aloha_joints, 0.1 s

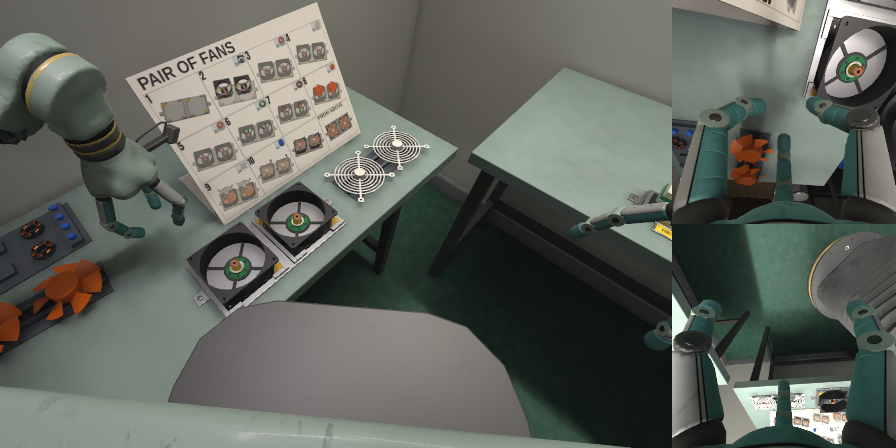R joints 110 80 -91 137 -117 125 91, 297 -356 195, 0 0 -100, -24 97 0, 142, tips 0 -82 147, 71 41 147, -71 41 147. L joints 79 68 -74 123 -131 120 -78, 387 336 116, -1 0 -100, -3 -100 0, 53, tips 0 37 147, 28 -16 147, -29 -17 147. Torso joints 319. Base. Camera 96 6 543, 57 5 -82, 8 -100 0
[1.380, 1.185, -1.297, 2.152, -2.284, 2.095, -1.354, 0.37, 0.000, 0.037, 0.147, 0.028, -0.016, 0.147, -0.029, -0.017, 0.147, 1.924, 1.402, -1.586, 2.394, -2.050, 2.176, 1.587, 1.00, 0.000, -0.082, 0.147, 0.071, 0.041, 0.147, -0.071, 0.041, 0.147, 0.319, 0.000, 0.000, 0.000]

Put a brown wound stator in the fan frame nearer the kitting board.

[1.381, 1.327, -1.312, 2.084, -2.256, 2.044, -1.558, 0.20, 0.000, 0.030, 0.146, 0.020, -0.011, 0.144, -0.021, -0.012, 0.144, 1.924, 1.401, -1.586, 2.394, -2.051, 2.177, 1.587, 1.00, 0.000, -0.082, 0.147, 0.071, 0.041, 0.147, -0.071, 0.041, 0.147, 0.319, 0.000, 0.000, 0.000]
